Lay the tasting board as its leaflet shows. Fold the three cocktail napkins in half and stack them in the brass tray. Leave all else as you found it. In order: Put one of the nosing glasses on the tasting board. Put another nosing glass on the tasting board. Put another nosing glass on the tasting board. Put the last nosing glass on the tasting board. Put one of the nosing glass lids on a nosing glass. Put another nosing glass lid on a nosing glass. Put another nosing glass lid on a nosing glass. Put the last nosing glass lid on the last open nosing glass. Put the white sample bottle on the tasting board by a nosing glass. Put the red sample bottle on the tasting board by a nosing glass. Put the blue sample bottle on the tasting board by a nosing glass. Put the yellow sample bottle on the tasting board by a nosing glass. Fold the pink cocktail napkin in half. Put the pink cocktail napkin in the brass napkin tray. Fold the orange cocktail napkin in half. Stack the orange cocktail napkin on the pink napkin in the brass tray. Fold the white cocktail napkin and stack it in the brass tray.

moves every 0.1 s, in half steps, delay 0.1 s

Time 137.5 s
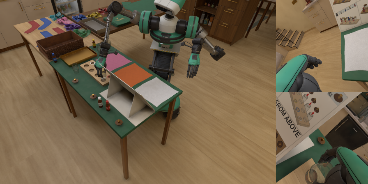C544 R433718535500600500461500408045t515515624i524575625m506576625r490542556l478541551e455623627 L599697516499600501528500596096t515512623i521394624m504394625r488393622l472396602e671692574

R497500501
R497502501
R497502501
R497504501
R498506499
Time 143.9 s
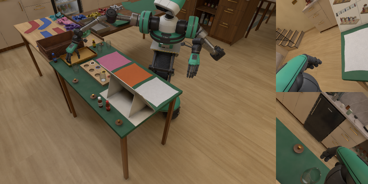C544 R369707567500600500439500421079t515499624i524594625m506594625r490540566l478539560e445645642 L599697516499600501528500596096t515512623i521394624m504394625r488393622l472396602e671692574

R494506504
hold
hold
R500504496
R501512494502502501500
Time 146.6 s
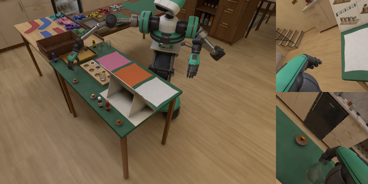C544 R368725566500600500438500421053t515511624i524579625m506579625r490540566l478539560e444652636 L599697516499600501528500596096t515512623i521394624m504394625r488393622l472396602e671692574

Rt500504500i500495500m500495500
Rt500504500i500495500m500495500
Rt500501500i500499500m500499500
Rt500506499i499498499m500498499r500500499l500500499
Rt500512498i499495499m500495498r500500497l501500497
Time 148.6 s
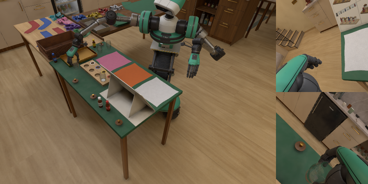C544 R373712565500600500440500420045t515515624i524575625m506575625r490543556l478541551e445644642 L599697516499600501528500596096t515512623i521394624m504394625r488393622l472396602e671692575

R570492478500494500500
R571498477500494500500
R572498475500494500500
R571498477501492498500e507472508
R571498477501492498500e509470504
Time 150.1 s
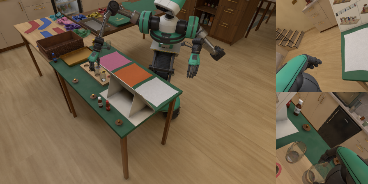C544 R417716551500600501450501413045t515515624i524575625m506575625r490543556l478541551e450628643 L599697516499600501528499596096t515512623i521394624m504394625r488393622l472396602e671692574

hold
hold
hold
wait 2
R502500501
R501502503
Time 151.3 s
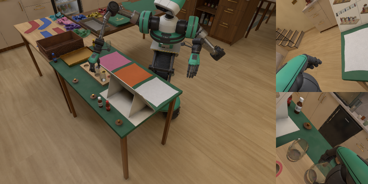C544 R417719551500600500450501413045t515515624i524575625m506575625r490543556l478541551e449629643 L599697516499600501528499596096t515512623i521394624m504394625r488393622l472396602e671692574

R500508500
R502508501
R502508501
R502508501
R500508500
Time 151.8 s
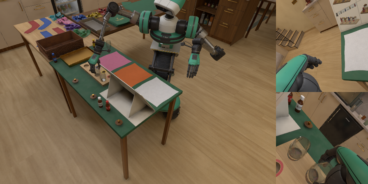C544 R417722551500600501450501413045t515515624i524575625m506575625r490543556l478541551e449629642 L599697516499600501528500596096t515512623i521394624m504394625r488393622l472396602e671692574

R500508500
R500508500
R500508500
R499508502
R500498500
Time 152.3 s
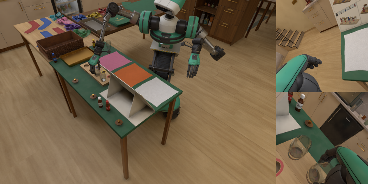C544 R417723551500600500450500413045t515515624i524575625m506575625r490543556l478541551e449630641 L599697516499600501528500596096t515512623i521394624m504394625r488393622l472396602e671692574

hold
hold
hold
hold
hold
Rt501511499i500494499m499495499
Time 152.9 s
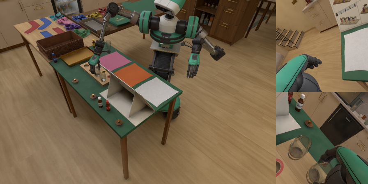C544 R417723551500600500450501413045t515514624i524575625m506575625r490543556l478541551e449630641 L599697516499600501528500596096t515512623i521394624m504394625r488393622l472396602e671692574

R501500503t500504500i500498500m500498500
Rt500499500i500501500m500501500
Rt500499500i500501500
R500500500t500498500i500502500m500502500
Rt500498500i500502500m500502500
Rt500495500i500507500m500507500r500499501l500499501
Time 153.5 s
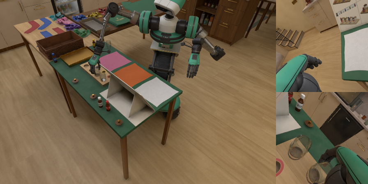C544 R417723551500600500450501413050t515512624i524577626m506577625r490543556l478541551e449630641 L599697516499600501528500596096t515512623i521394624m504394625r488393622l472396602e671692574

Rt500490500i500512500m500512500r500499504
Rt500490500i500513500m500513500l500499504
Rt500494500r500499507l501499504
Rl501499506
Rr500499505
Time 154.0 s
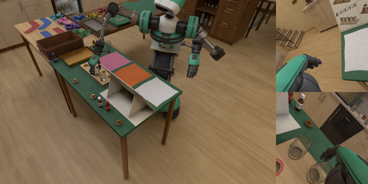C544 R417723551500600500450501413075t515502624i524592626m506592625r490541563l479540556e449630641 L599697516499600501528500596096t515512623i521394624m504394625r488393622l472396602e671692574

Rl500500504
Rl500500502
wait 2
Re496510509
Re487530523
Re483546536
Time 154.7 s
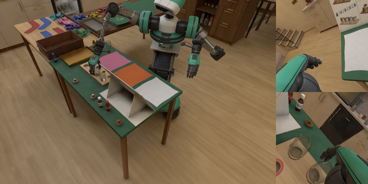C544 R418723551501600501450501413075t515502624i524592626m506592625r490540566l479539559e448633643 L599697516499600501528499596096t515512623i521394624m504394625r488393622l472396602e671692574

R499500502e482556538
Re485556535
Rt500498500i500502500m500502500e489552528
R499494502
R499488502
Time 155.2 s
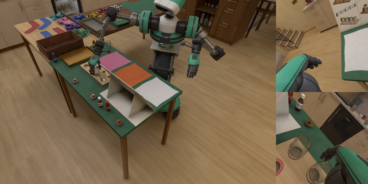C544 R418723551500600500451501413077t515501624i524593626m506593625r490540566l479539559e444645650 L599697516499600501528499596096t515512623i521394624m504394625r488393622l472396602e671692574

R500470500
R500458500
R500440500
R499428502499502502500
R497426521499504502500
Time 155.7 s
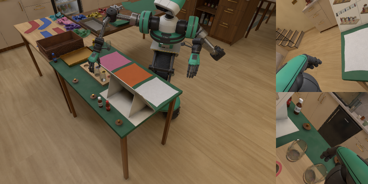C544 R417713551500600500451500413079t515500624i524594626m506594625r490540566l479539559e445646655 L599697516499600501528500596096t515512623i521394624m504394625r488393622l472396602e671692574

R498438541500504500500e501612554
R501462563501504498500e511672550
R499486581501506498500e529672541
R490502599503510499500e543632545
R490502604503512499500e546596547
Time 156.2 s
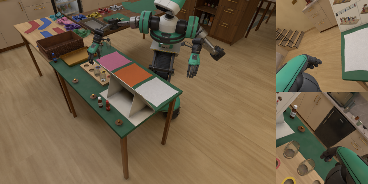C544 R417702565500600498447499415079t515500624i524594626m506594625r490540566l479539559e449680667 L599697516499600501528499596096t515512623i521394624m504394625r488393622l472396602e671692574

R492500605503512499500
R492502605503510499500
R493502603504510500500
R493502601504510500500
R493500601502510501500
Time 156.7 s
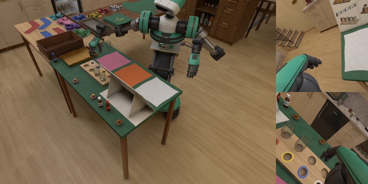C544 R414702590500600499439499421079t515500624i524594626m506594625r490540566l479539559e462697678 L599697516499600501528499596096t515512623i521394624m504394625r488393622l472396602e671692574

R493500601502510501500e546522547
R493500603503510499500e544512548
R493500603503508499500
R493500601503508499500
R493500601502510501500
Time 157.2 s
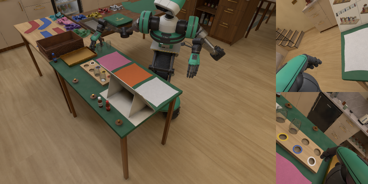C544 R412702618500600499432499426079t515500624i524594626m506594625r490540566l479539559e474703687 L599697516499600501528500596096t515512623i521394624m504394625r488393622l472396602e671692574

R493500601502510501500
R493500601503510499500
R492504596501508498500
R491514589501508498500
R491524573
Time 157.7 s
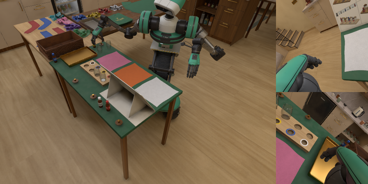C544 R410703640500600499427499432079t515500624i524594626m506594625r490540566l479539559e484706692 L599697516499600501528500596096t515512623i521394624m504394625r488393622l472396602e671692574

R494528555502502501500
R495526538
R496520522
R497512512
hold
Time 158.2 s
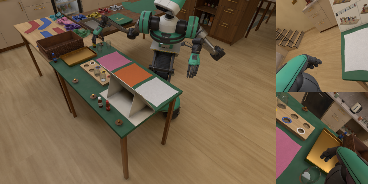C544 R409709651500600499426499433079t515500624i524594626m506594625r490540566l479539559e489708694 L599697516499600501528500596096t515512623i521394624m504394625r488393622l472396602e671692574

hold
hold
R499502497
R498510495
R497522492
R497532492501502498500
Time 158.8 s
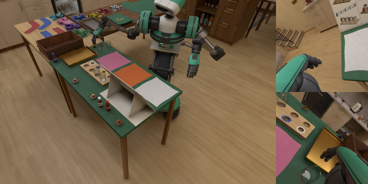C544 R408711651500600500426500433079t515500624i524594626m506594625r490540566l479539559e490709693 L599697516499600501528500596096t515512623i521394624m504394625r488393622l472396602e671692574

R497542496
R498548499502500501500
R500548500
R502540501
R502530501
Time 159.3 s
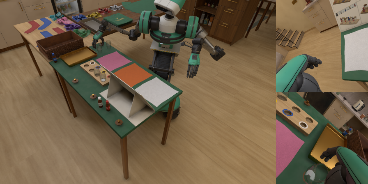C544 R408722650500600501426500433079t515500624i524594626m506594625r490540566l479539559e494711693 L599697516499600501528500596096t515512623i521394624m504394625r488393622l472396602e671692574

R500518500
R500508500
hold
hold
hold
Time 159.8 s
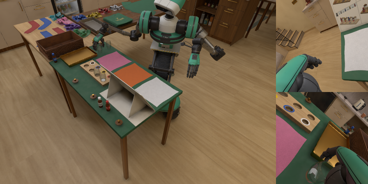C544 R408725650500600500426500433079t515500624i524594626m506594625r490540566l479539559e496712692 L599697516499600501528500596096t515512623i521394624m504394625r488393622l472396602e671692574

Rt500505500i500496500m500495500
hold
Rt500505500i500496500m500495500
Rt500505500i500496500m500495500
Rt500505500i500496500m500495500
Rt500505500i500496500m500495500
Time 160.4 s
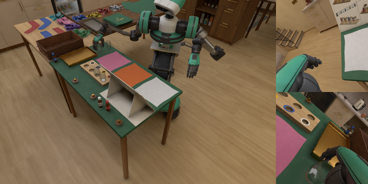C544 R408725650500600500426500433064t515507624i524587626m506586625r490540566l479539559e496712692 L599697516499600501528500596096t515512623i521394624m504394625r488393622l472396602e671692574

Rt500504500i500496500m500495500
Rt500504500i500496500m500495500
Rt500504500i500496500m500495500
Rt500504500i500495500m500495500
Rt500504500i500495500m500495500
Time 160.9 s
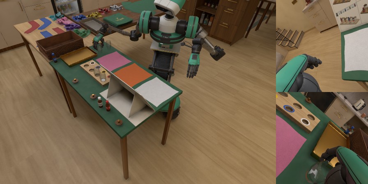C544 R408725650500600500426500433050t515514624i524580626m506578625r490540566l479539559e496712692 L599697516499600501528500596096t515512623i521394624m504394625r488393622l472396602e671692574

Rt500504500i500495500m500499500
Rt500499500i500495500
Ri500494500
Rt500505499i500498499m500496499
Rt501512499i499497499m500494499r500500497l500500498
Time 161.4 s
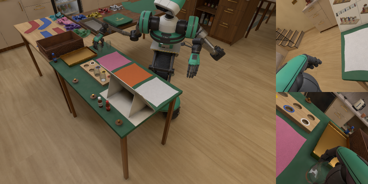C544 R408725650500600500426500433048t515514624i524576625m506577625r490540566l479539559e496712692 L599697516499600501528500596096t515512623i521394624m504394625r488393622l472396602e671692574

Rt501517498i499495499m500492498l501500497
Ri499494499m500493498
Ri499492499m500492498r500500497l501501498
Rl500500498
Rr500500497l500500498
Rr499500497l500500498
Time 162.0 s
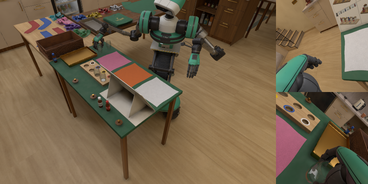C544 R408725650500600500426500433046t515516624i524576625m506576625r491540561l479540555e496712692 L599697516499600501528500596096t515512623i521394624m504394625r488393622l472396602e671692574

hold
R500496500r500501497l500501498
R500492500
R500480500
R500466500t501515498r499501499l500501498
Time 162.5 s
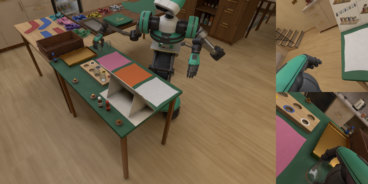C544 R408724650500600500426500433046t515516624i524576625m506576625r490541557l479541552e495712692 L599697516499600501528500596096t515512623i521394624m504394625r488393622l472396602e671692574

R498452499
R499440497498500499500
R500438482r500502499
R501446456498498499500
R501464434500496500500
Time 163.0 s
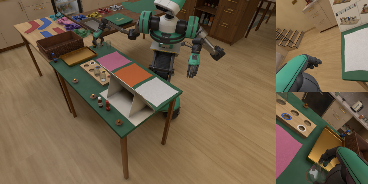C544 R408711648500600500426500433045t515516624i524576625m506576625r490542556l478542551e487708693 L599697516499600501528500596096t515512623i521394624m504394625r488393622l472396602e671692574

R501484420500494500500
R501498416500494500500e468490487
R501500416500494500500e468488487
R501500416
R501500414499496502500
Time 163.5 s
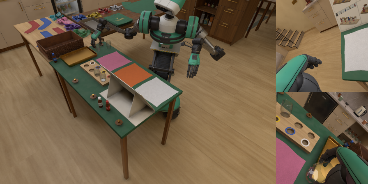C544 R408708628500600500429501429045t515516624i524576625m506576625r490543556l478542551e478705689 L599697516499600501528500596096t515512623i521394624m504394625r488393622l472396602e671692574

R501502414497494501500
R501500416498494499500
R501500416500496500500
R501500416500496500500
R502500417499494502500
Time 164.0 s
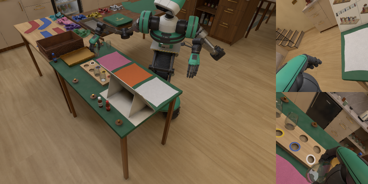C544 R409709606500600501432501427045t515516624i524576625m506576625r490543556l478542551e468701681 L599697516499600501528500596096t515512623i521394624m504394625r488393622l472396602e671692574

R501500416497494501500
R499500415
R494500415498496499500e455462465
R489502417497494501500e455456465
R479504419497494501500
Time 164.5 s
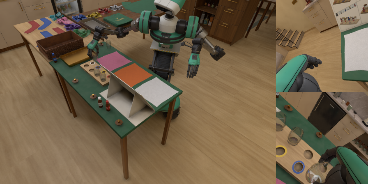C544 R408709582501600500436501423045t515516624i524576625m506576625r490543556l478542551e457692672 L599697516499600501528500596096t515512623i521394624m504394625r488393622l472396602e671692574

R474506425497494501500
R470510432
R475520450499496502500
R486528473
R495530491
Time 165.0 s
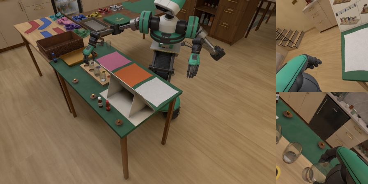C544 R402714568500600501439501421045t515516624i524576625m506576625r490543556l478542551e449682664 L599697516499600501528500596096t515512623i521394624m504394625r488393622l472396602e671692574

R501524498
R500514500
hold
R500500500
hold
